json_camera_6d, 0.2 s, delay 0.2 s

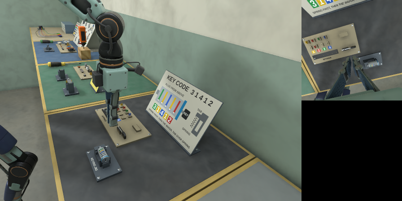R -125 60 583, -9 87 49, 52 46 -72, 8. Camera 437, 9 -87 -49
{"arm": {"position": [-0.125, 0.060, 0.583], "rotation": [0.851, -0.184, 0.491, 0.516, 0.460, -0.723], "gripper": 0.008}}

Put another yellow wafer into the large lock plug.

{"arm": {"position": [-0.122, 0.017, 0.669], "rotation": [0.851, -0.186, 0.491, 0.517, 0.461, -0.721], "gripper": 0.009}}
